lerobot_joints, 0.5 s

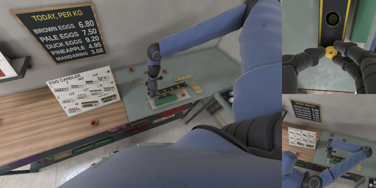R joints 97 43 -120 127 -67 -10 -17, 564 -213 95, 0 0 -100, -99 -12 0, 13, tips 0 -18 175, 15 17 178, -15 17 177. Torso joints 805. Base. Head -14 56. Camera 126 -24 788, 54 -13 -83, -25 -97 0
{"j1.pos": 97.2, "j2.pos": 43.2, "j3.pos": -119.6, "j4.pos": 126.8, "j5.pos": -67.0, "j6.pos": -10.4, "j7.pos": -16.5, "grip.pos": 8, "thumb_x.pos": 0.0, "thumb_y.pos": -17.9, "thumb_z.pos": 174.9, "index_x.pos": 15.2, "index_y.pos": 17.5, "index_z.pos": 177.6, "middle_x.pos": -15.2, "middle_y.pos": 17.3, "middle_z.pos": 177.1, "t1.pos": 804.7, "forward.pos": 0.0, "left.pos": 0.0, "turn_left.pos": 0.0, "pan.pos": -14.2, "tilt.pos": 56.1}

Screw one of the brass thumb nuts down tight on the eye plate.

{"j1.pos": 95.0, "j2.pos": 44.3, "j3.pos": -116.8, "j4.pos": 126.6, "j5.pos": -68.9, "j6.pos": -10.8, "j7.pos": 38.4, "grip.pos": 0, "thumb_x.pos": 0.0, "thumb_y.pos": 7.7, "thumb_z.pos": 161.8, "index_x.pos": 15.2, "index_y.pos": -4.6, "index_z.pos": 168.1, "middle_x.pos": -15.2, "middle_y.pos": -4.2, "middle_z.pos": 167.7, "t1.pos": 807.7, "forward.pos": 0.0, "left.pos": 0.0, "turn_left.pos": 0.0, "pan.pos": -14.2, "tilt.pos": 56.1}
